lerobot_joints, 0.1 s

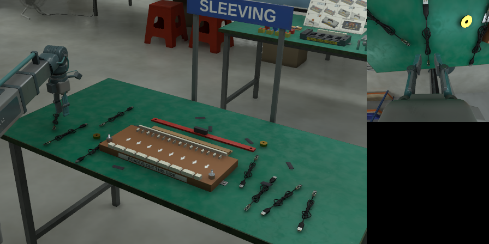R joints -52 98 81 86 0 -98 23, 434 489 114, 0 0 -100, 49 -87 0, 30. Torso joints 546. Base. Camera 186 -1218 903, 37 81 -45, 91 -41 1
{"j1.pos": -51.9, "j2.pos": 97.8, "j3.pos": 81.3, "j4.pos": 85.8, "j5.pos": -0.1, "j6.pos": -97.6, "j7.pos": 22.9, "grip.pos": 31, "t1.pos": 546.1, "forward.pos": 0.0, "left.pos": 0.0, "turn_left.pos": 0.0}

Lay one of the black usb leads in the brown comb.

{"j1.pos": -52.2, "j2.pos": 93.2, "j3.pos": 76.2, "j4.pos": 80.7, "j5.pos": -0.1, "j6.pos": -93.0, "j7.pos": 22.7, "grip.pos": 31, "t1.pos": 546.1, "forward.pos": 0.0, "left.pos": 0.0, "turn_left.pos": 0.0}
